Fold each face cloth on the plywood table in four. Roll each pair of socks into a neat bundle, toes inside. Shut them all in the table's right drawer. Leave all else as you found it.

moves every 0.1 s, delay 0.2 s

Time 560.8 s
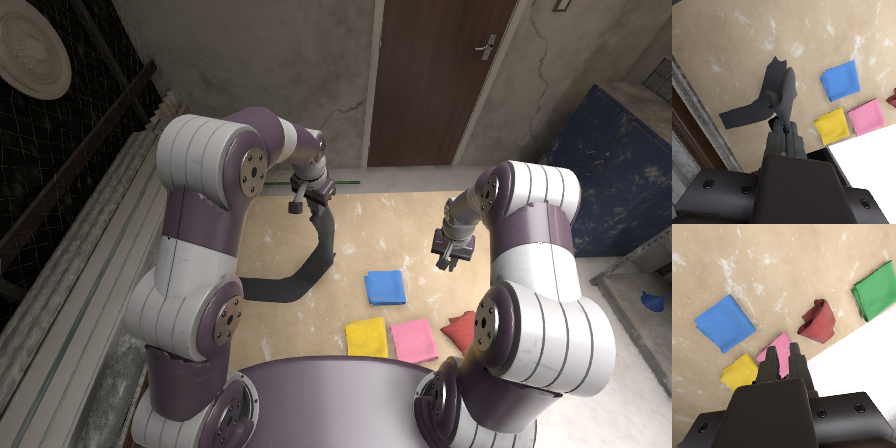C552 R578676351514599498592486464016e559564310 L489642373504599514584504446005e468549309 E500552

L506501509503512500500
L507502509503512500500
L507502509503513501500
L507502510503513501500
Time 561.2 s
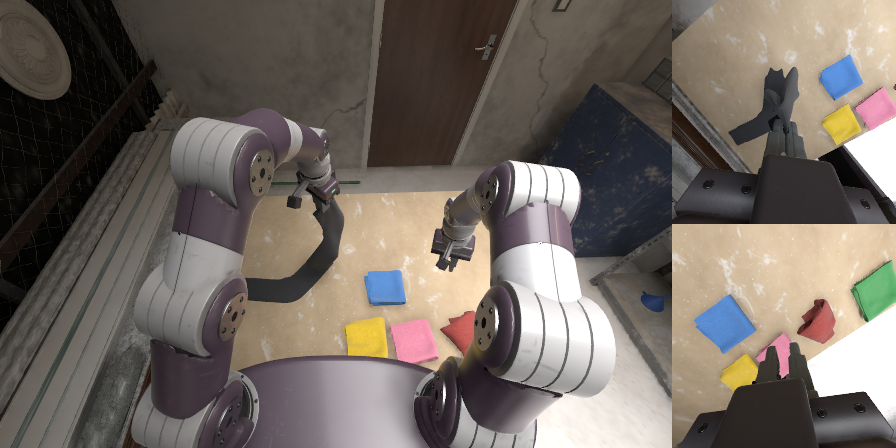C552 R578676351514599498592487464016e559564310 L492643377507598516572506431005e469551311 E500552

L507503510504512500500
L507503509504512500500
L507503509503513501500
L507503509503513501500
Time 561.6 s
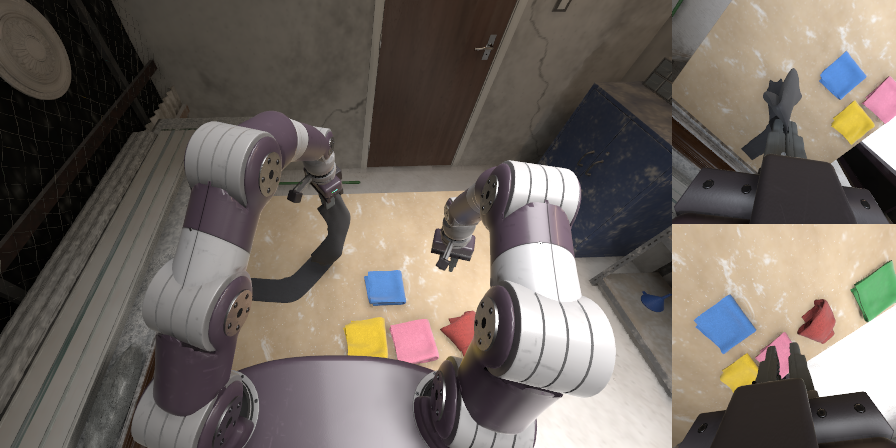C552 R578676351514599498592487464016e559564310 L496645382509598519557510419005e471554314 E500552

L507504509504512500500
L507504510504512500500
L507504509503513500500
L508504509503513500500
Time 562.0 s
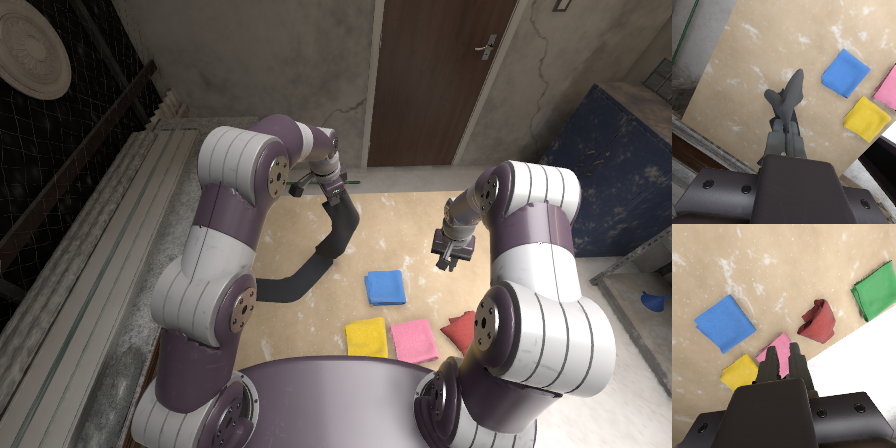C552 R578676351514599498592487464016e559564309 L499647387512597521540515410005e472558317 E500552

L508505509504512500500
L508505510504513501500
L507505509503513501500
L507504509503512500500
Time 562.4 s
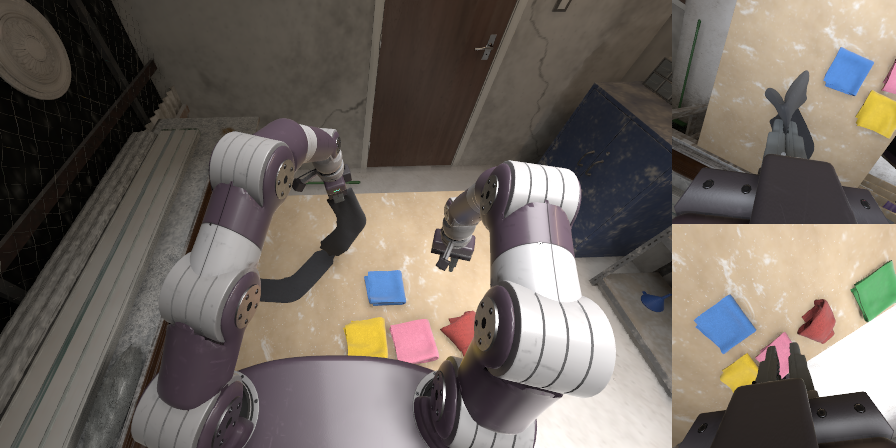C552 R578676351514599498592487464016e559564309 L503649391516596523522519404005e473562320 E500552

L506504507503510500500
L504503504503507500500
L502500502
hold
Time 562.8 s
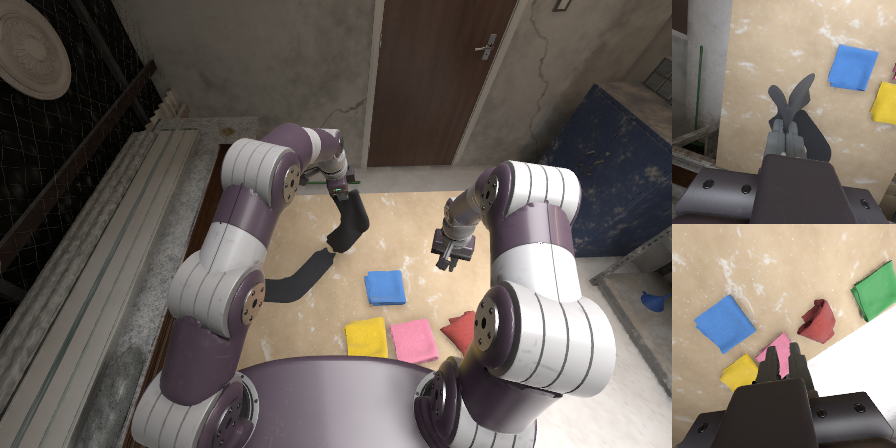C552 R578676351514599498592487464016e559564309 L507652395519595523504523403005e474566323 E500552

hold
hold
hold
hold
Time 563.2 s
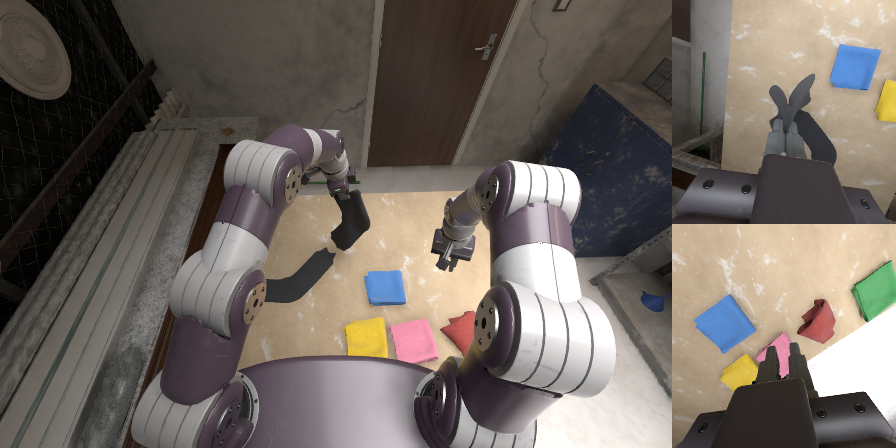C552 R578676351514599498592487464016e559564309 L507652396519595524502525403005e475567323 E500552

hold
hold
hold
hold
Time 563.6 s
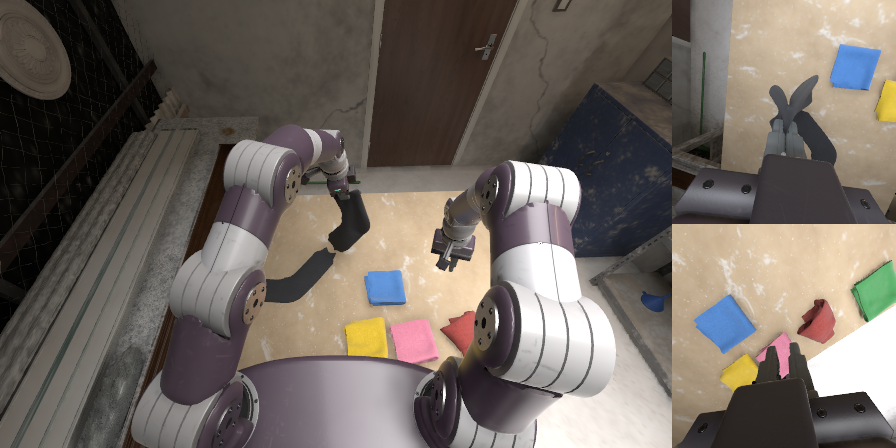C552 R578676351514599498592487464016e559564309 L507652396519595524502525403005e475567323 E500552

hold
hold
hold
hold
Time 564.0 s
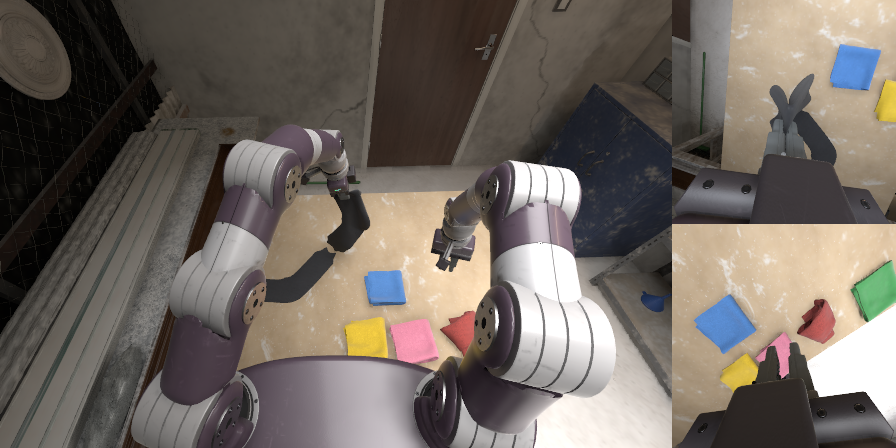C552 R578676351514599498592487464016e559564309 L507652396519595524502525403005e475567323 E500552

hold
hold
hold
hold
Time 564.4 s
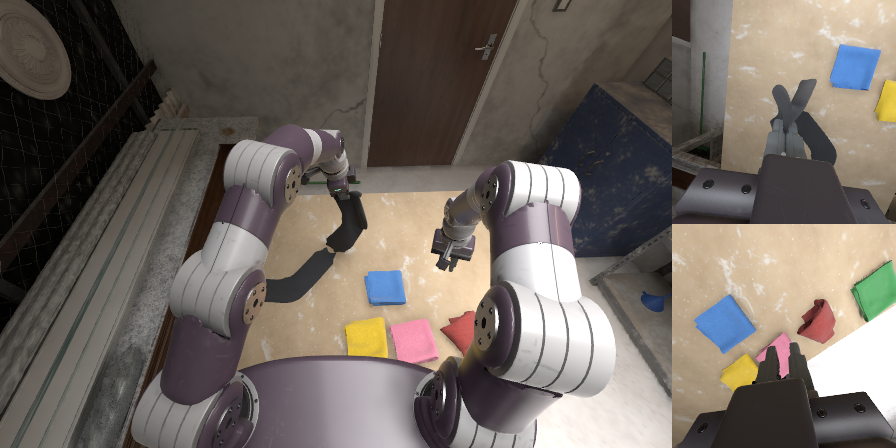C552 R578676351514599498592487464016e559564309 L507652396519595524502525403005e475567323 E500552

hold
hold
hold
hold
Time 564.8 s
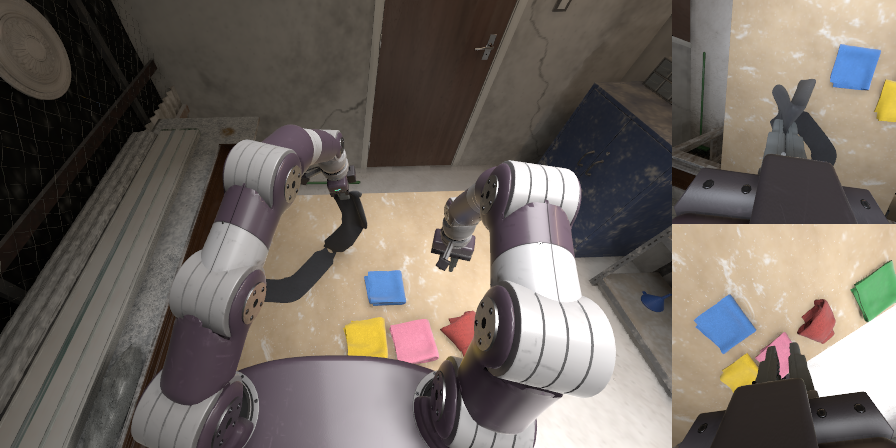C552 R578676351514599498592487464016e559564309 L507652396519595524502525403005e475567323 E500552

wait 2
L499499499500503501500
L499499499500505502500
L499500498501506502500
L499499498502508503500
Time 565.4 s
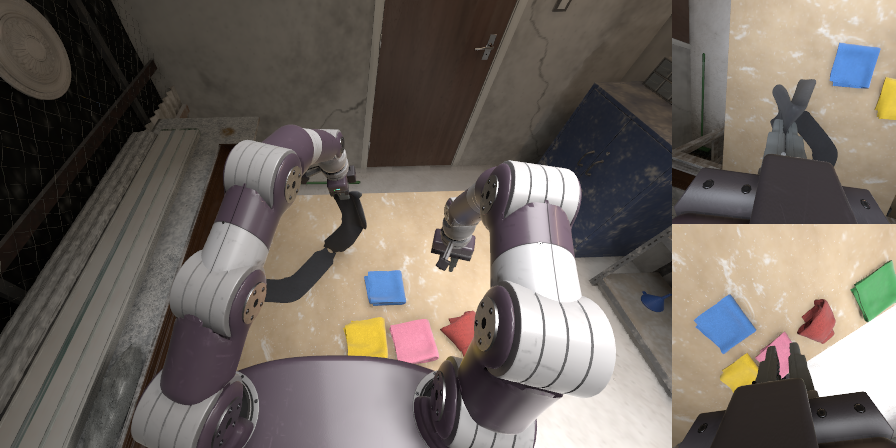C552 R578676351514599498592487464016e559564309 L507652396519595524499524403005e475567323 E500552

L499499499502509503500
L499499499501509503500
L499499499501509503500
L499498499502509503500
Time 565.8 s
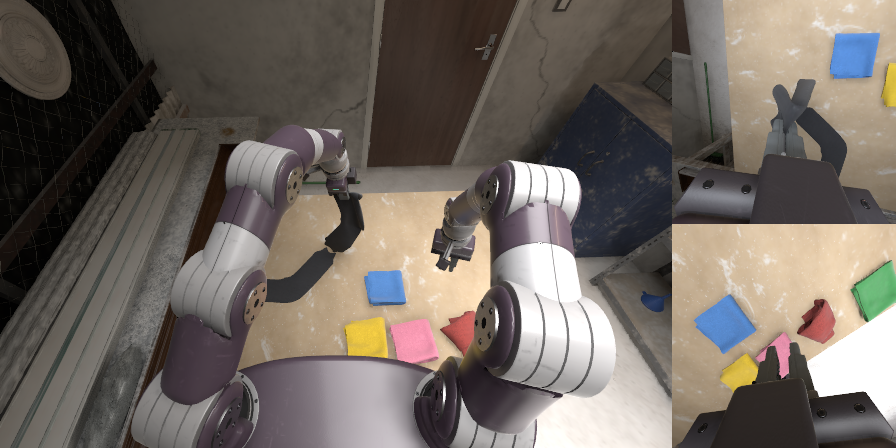C552 R578676351514599498592487464016e559564309 L507652396518596524486526404005e475567323 E500552

L499499499502509503500
L499499498501509503500
L499499498501507503500
L499499499501505502500
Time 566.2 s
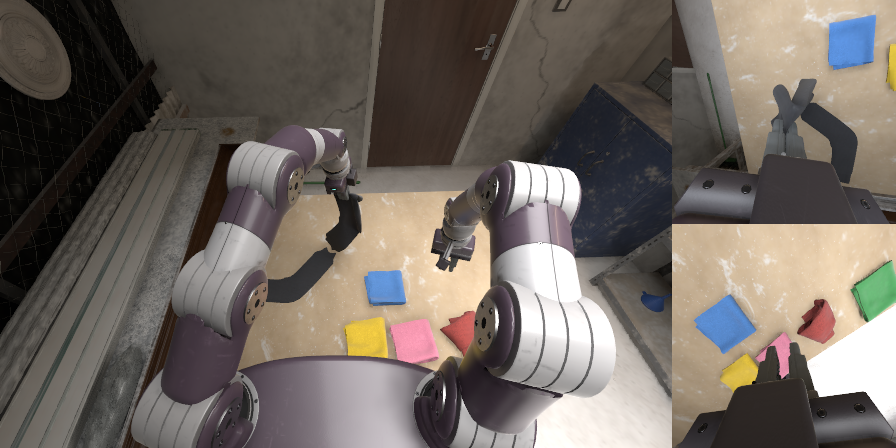C552 R578676351514599498592487464016e559564309 L507652396516596523472527408005e475568324 E500552

hold
hold
hold
hold
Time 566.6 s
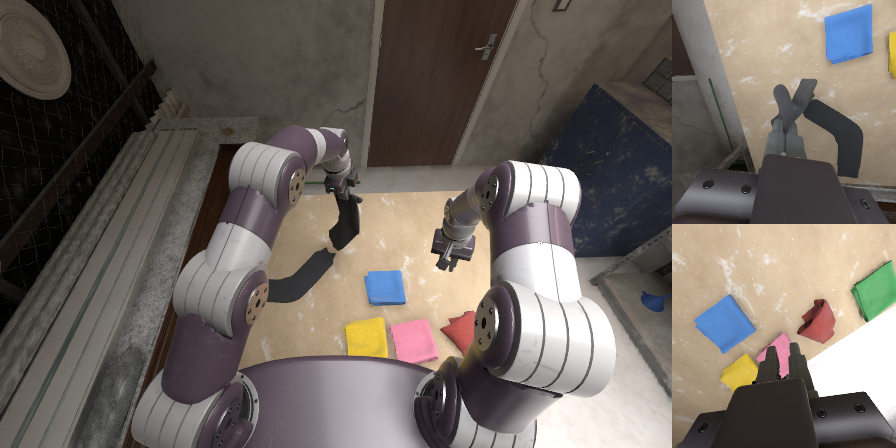C552 R578676351514599498592487464016e559564309 L507652396515596523466527410005e476568324 E500552

hold
L498499498
hold
hold
hold
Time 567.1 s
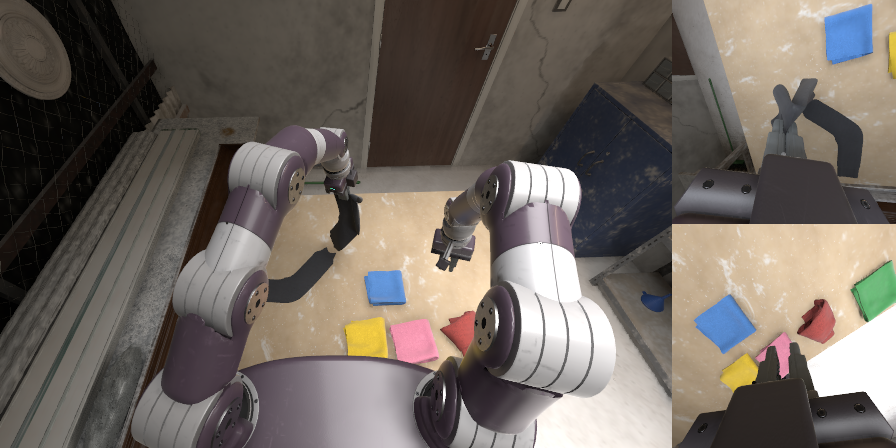C552 R578676351514599498592487464016e559564309 L507652396516596523466527410005e476568324 E500552

hold
hold
hold
hold
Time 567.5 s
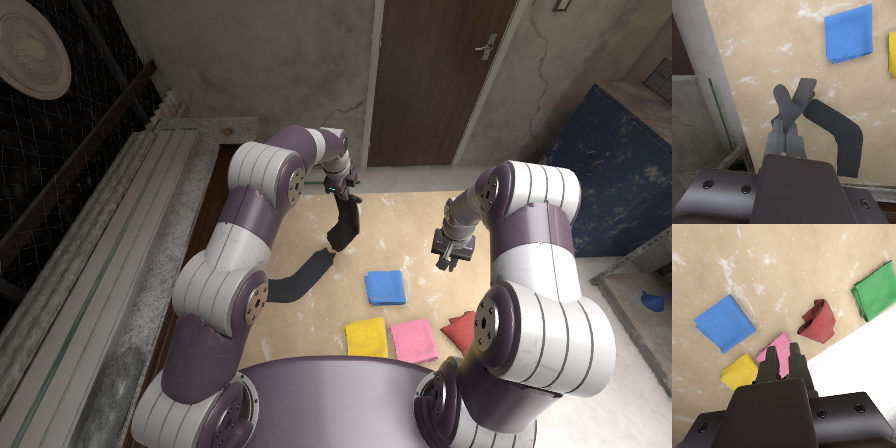C552 R578676351514599498592487464016e559564309 L507652396516596523466527410005e476568324 E500552

hold
hold
hold
hold
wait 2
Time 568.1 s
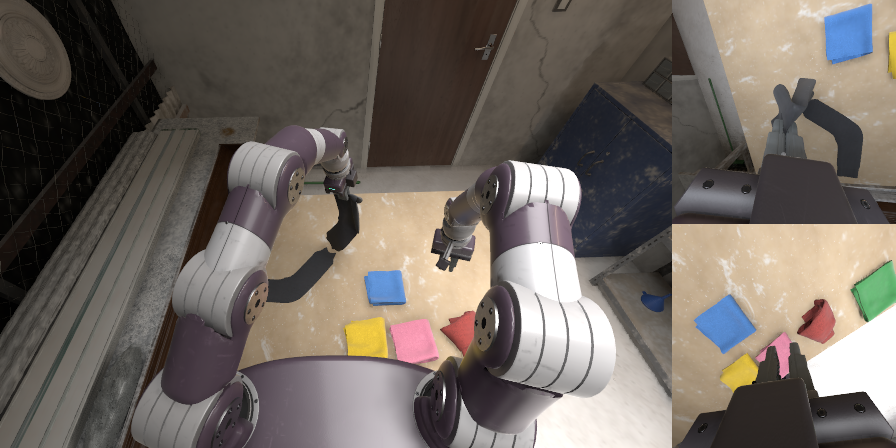C552 R578676351514599498592487464016e559564309 L507652396516596523466527410005e476568324 E500552

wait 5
L499502498
L499506498500501500500
L498510498
L497512498
L496513497501501501500
L495512497
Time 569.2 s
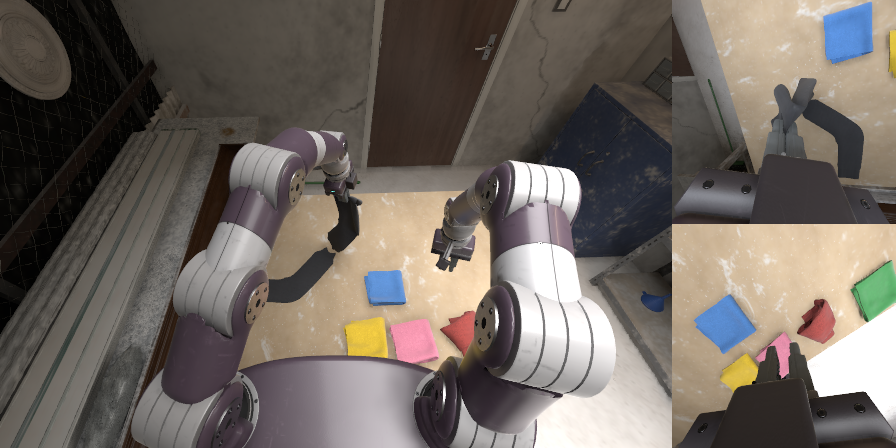C552 R578676351514599498592487464016e559564309 L507655396516596523465527410005e476569324 E500552

L494510496500501500500
L493510495
L491510494
L489509494500501501500
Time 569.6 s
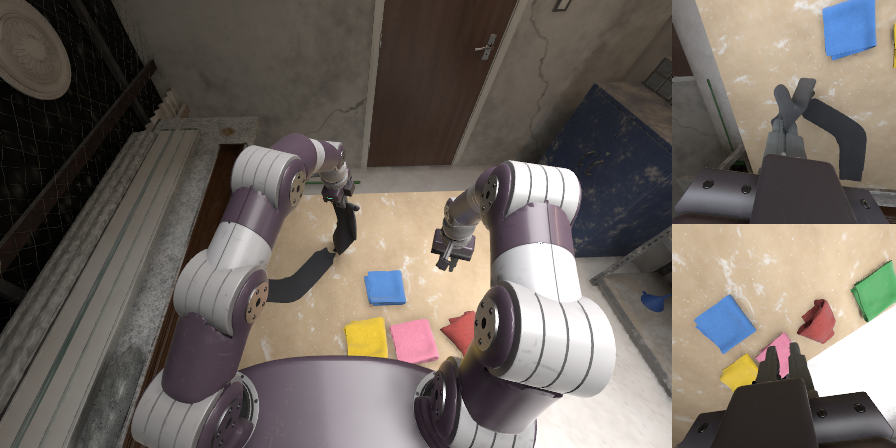C552 R578676351514599498592487464016e559564309 L505661395515596523464527411005e475571325 E500552

L488508494
L488508494
L489509493499501501500
L490509494
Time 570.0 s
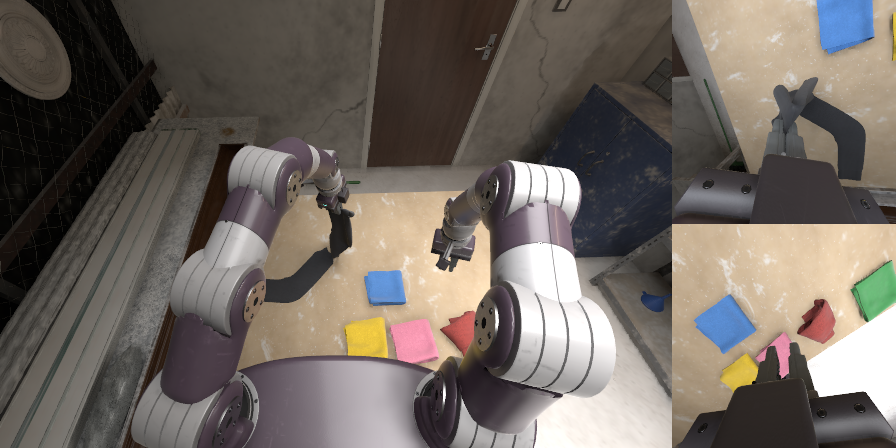C552 R578676351514599498592487464016e559564309 L501665393515596522462526411005e474571325 E500552

L490510494499501501500
L490509494
L489509494500501501500
L490508494500502501500
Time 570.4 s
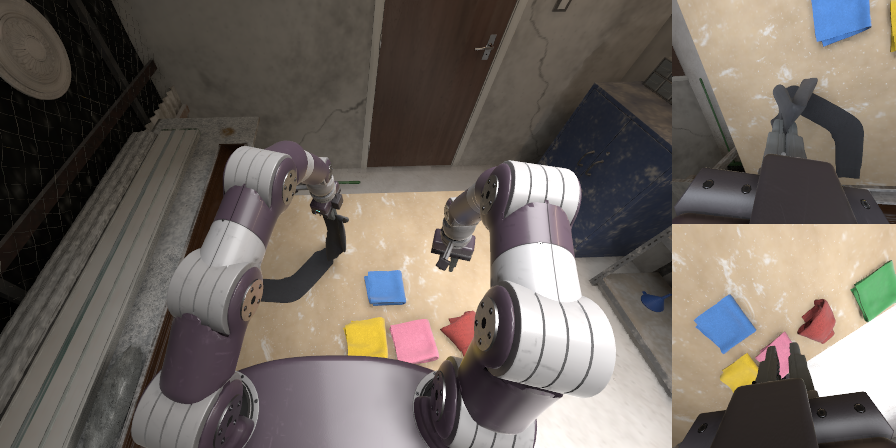C552 R578676351514599498592487464016e559564309 L497670391514597521461525411005e472572326 E500552

L492507495
L494505496500501500500
L497502497
hold
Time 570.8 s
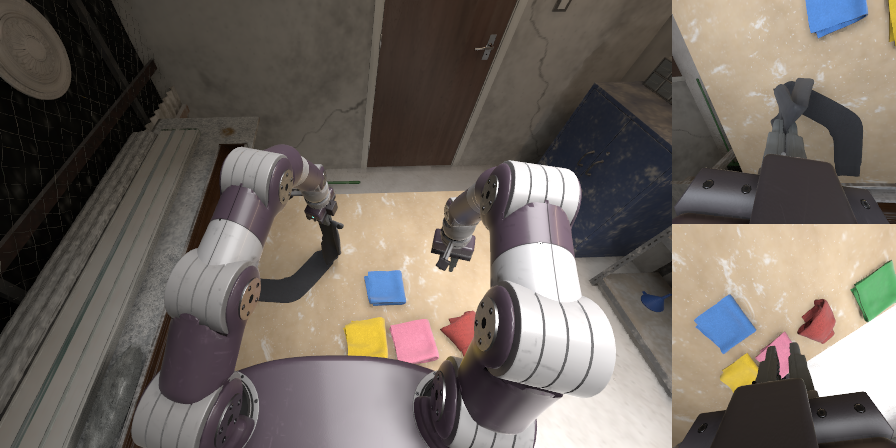C552 R578676351514599498592487464016e559564309 L493674389513597520459524412005e471572327 E500552

L499499499
hold
hold
hold
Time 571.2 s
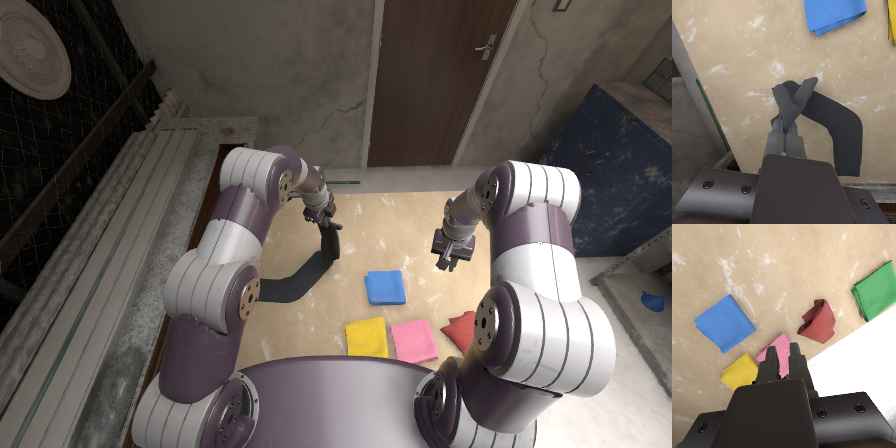C552 R578676351514599498592487464016e559564309 L493675389514597520458524412005e470573327 E500552

hold
hold
hold
hold
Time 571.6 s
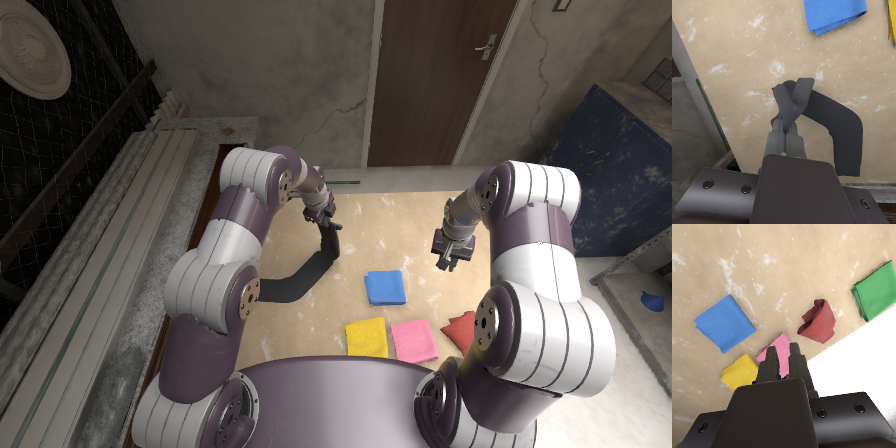C552 R578676351514599498592487464016e559564309 L492675389513597520459524412005e470573327 E500552

hold
hold
hold
L498497499500502500500
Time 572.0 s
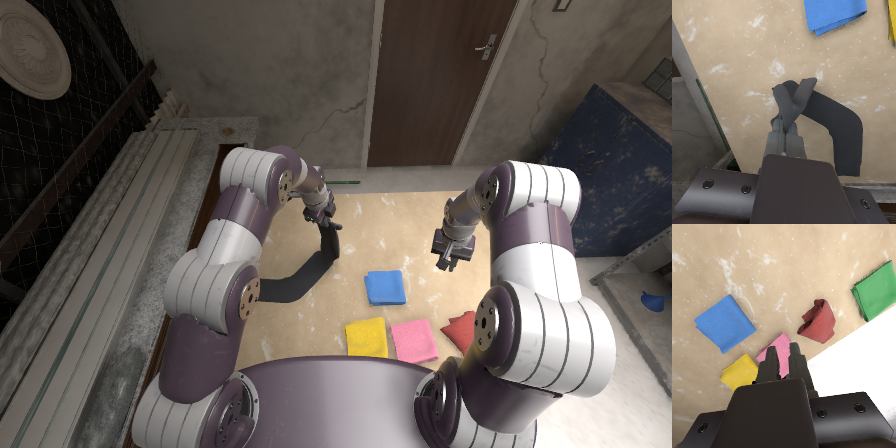C552 R578676351514599498592487464016e559564309 L492675389513597520459524412005e470573327 E500552

L496495500500505500500
L494494502500508500500
L492493502500510501500
L491494501500511501500
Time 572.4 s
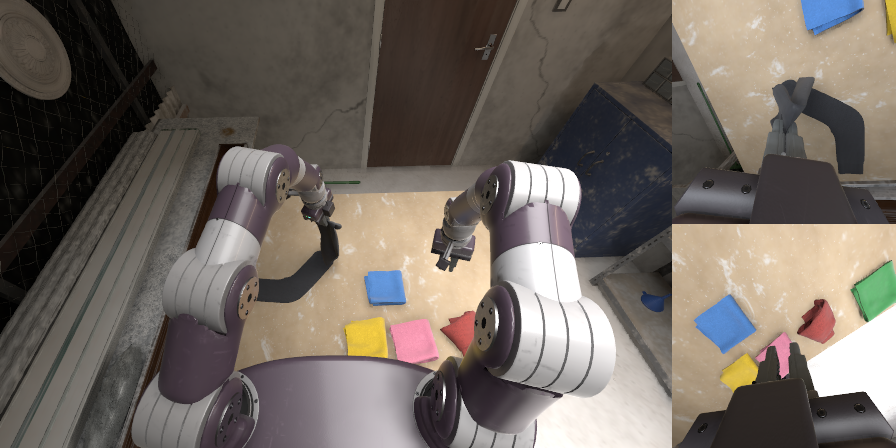C552 R578676351514599498592487464016e559564309 L491674389514597519454524414005e470572327 E500552

L490495500499511501500
L490496500499511501500
L490497500500511500500
L489498499500511500500
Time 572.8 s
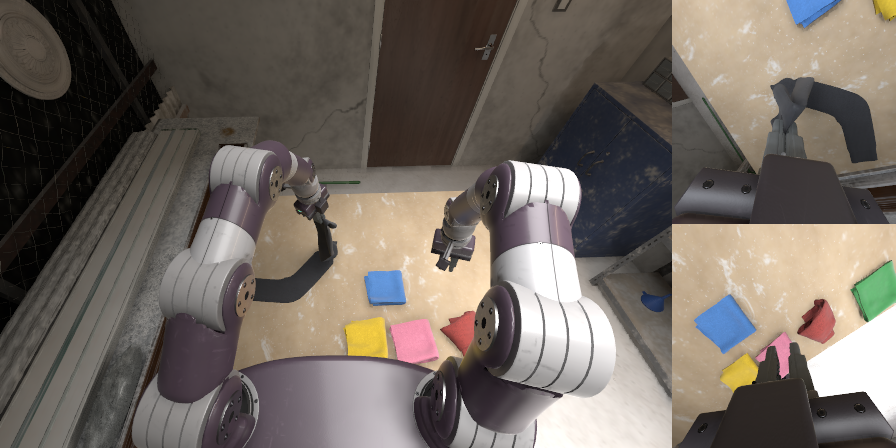C552 R578676351514599498592487464016e559564309 L488671390516597516440522423005e467572327 E500552

L488499498500511501500
L488500497500511501500
L487501498500511501500
L487502498500511501500
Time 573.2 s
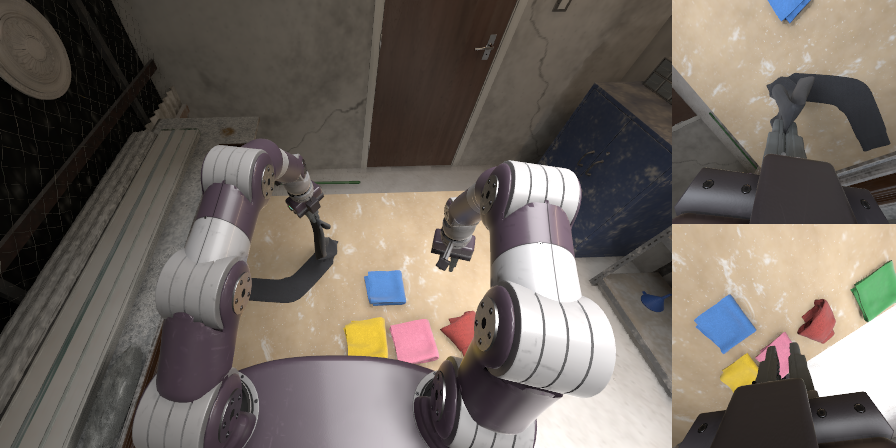C552 R578676351514599498592487464016e559564309 L483671390518598513428522434005e464572328 E500552

L487503498500510501500
L489503498500509501500
L492502498500506500500
L495500498500503500500
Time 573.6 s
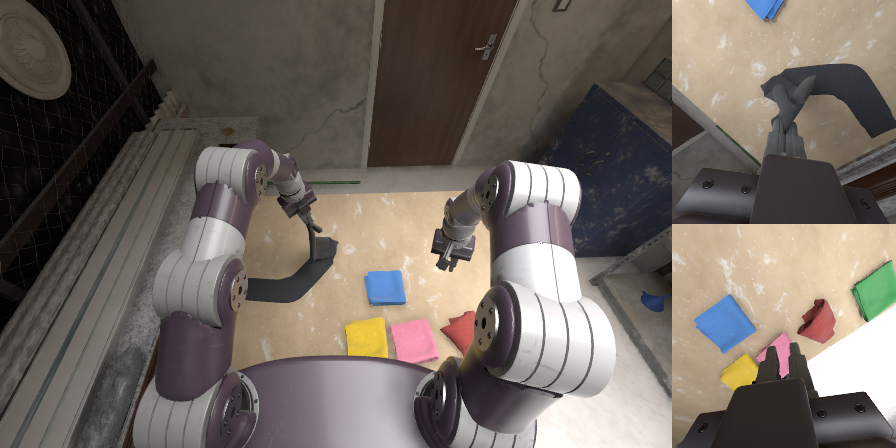C552 R578676351514599498592487464016e559564309 L478672390518598510418521447005e461573329 E500552

hold
hold
hold
hold
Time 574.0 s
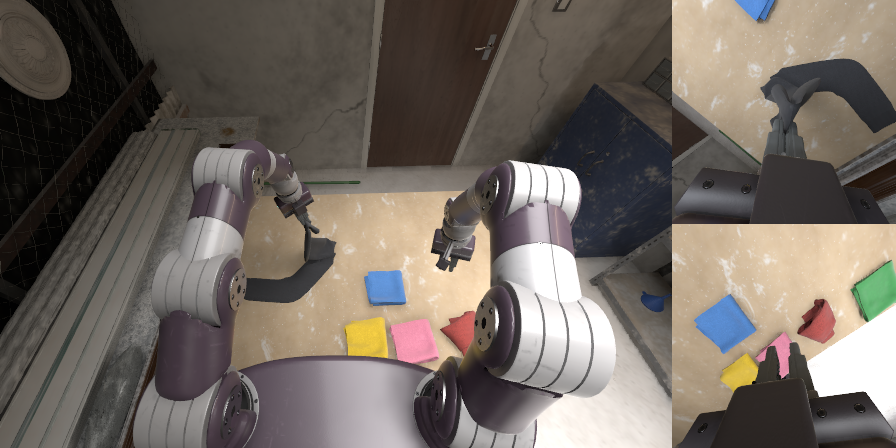C552 R578676351514599498592486464016e559564309 L476673390518598509416521450005e459574330 E500552

hold
hold
hold
hold
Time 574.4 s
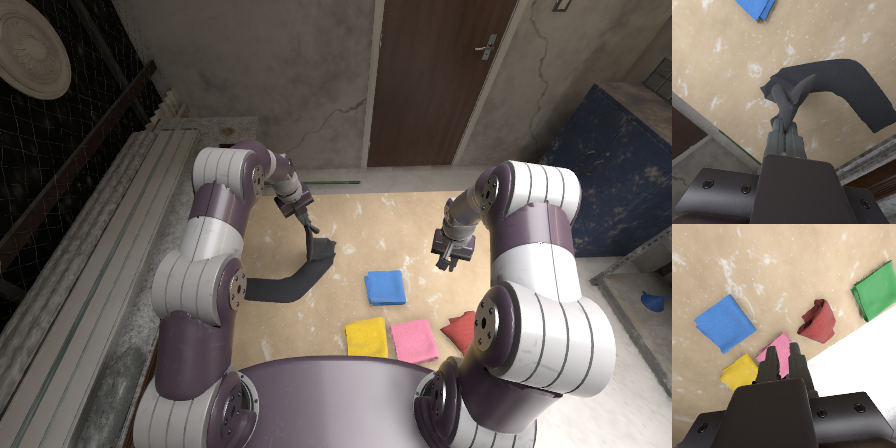C552 R578676351514599498592486464016e559564309 L476673390518598509416521450005e459574330 E500552

hold
R497499499501498501540 L501498500
R495500500502495502540 L504497501
R493501500502492503534 L506495501501499500500
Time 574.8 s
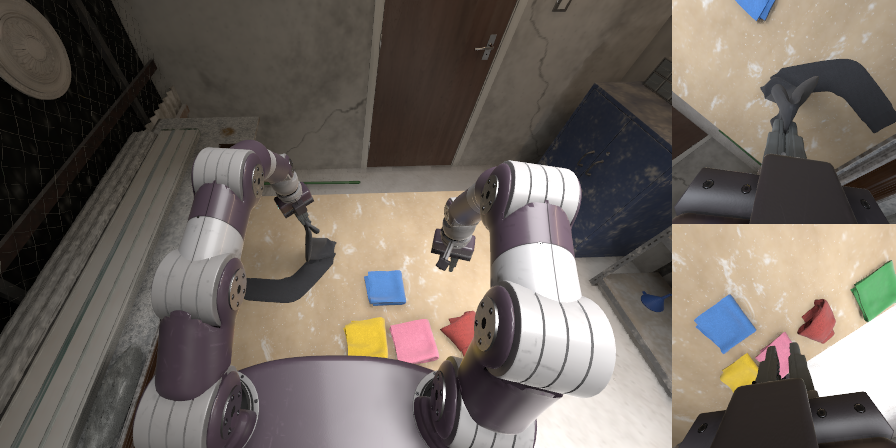C552 R578676351514599498592487464016e559564309 L476673390518598509416521450005e459574330 E500552

R490502500502489505500 L508494502501498500500
R488502501503488506500 L509493502501498499500
R488503502503489505500 L509493502501498499500
R487503502503489505500 L508493502501498500500
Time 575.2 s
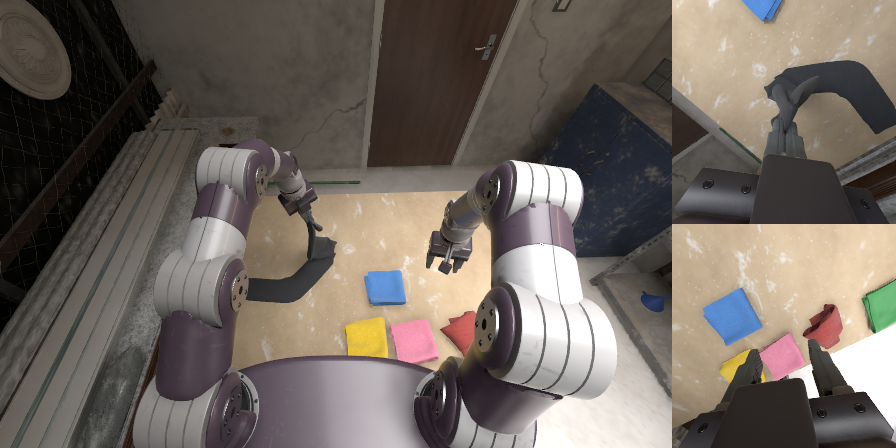C552 R575677351508600503597493477060e559564309 L480671391518598510417521449005e461574329 E500552

R486504502504488506500 L508493502501498500500
R485504503504488506500 L509493502501498500500
R485504503503489505500 L509493502501498499500
R484505503503489505500 L508493502501498499500
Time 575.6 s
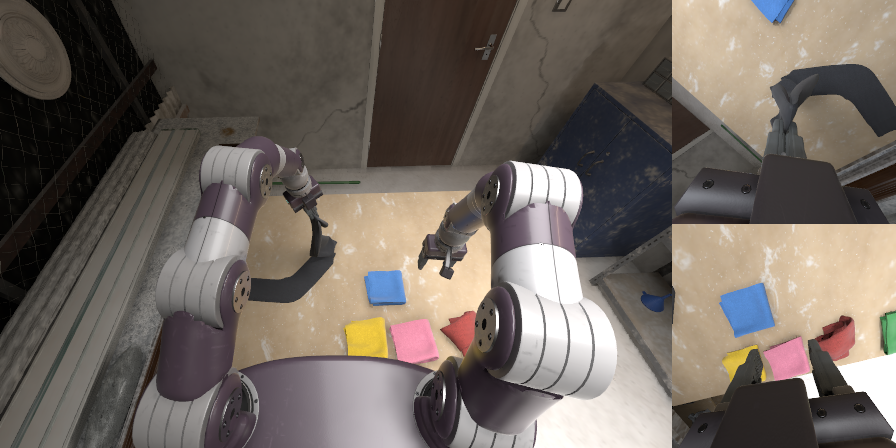C552 R569679353499600508600501494060e559564309 L483668392518598512419522446005e463573329 E500552

R484505504503488506500 L507493502501498500500
R483505504503488506500 L507493501501498500500
R483505503503488505500 L508493501
R482506503504488505500 L508493501501498499500
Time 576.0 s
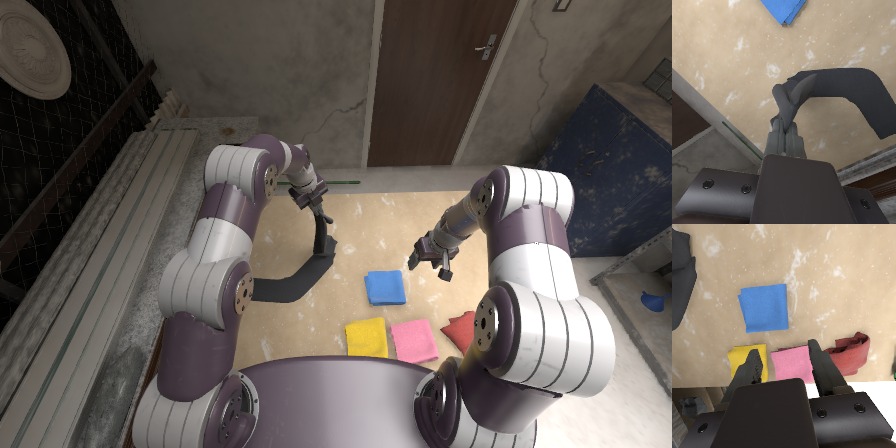C552 R562682355490599511599509512060e559567310 L487666394518597514420523444005e465572328 E500552

R482506504504489506500 L507493501
R482506504503489505500 L507493501500498500500
R482506504503489504500 L507493501501498500500
R482507504503490502500 L507493501501497500500
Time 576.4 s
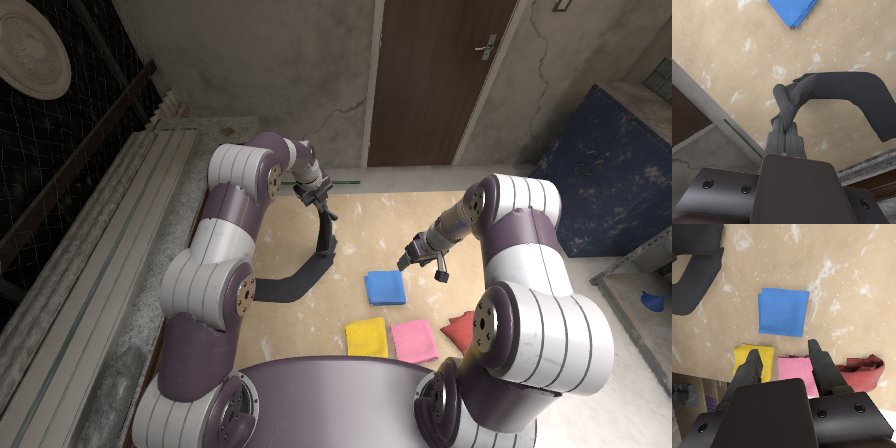C552 R555685357480597513594515530060e558571310 L491663395519597515422524442005e467571328 E500552

R481507505504492500500 L507493501501497500500
R481508506504492499500 L507494501501497500500
R480508507504492498500 L506493501501497500500
R479509507504492498500 L506493501501497499500
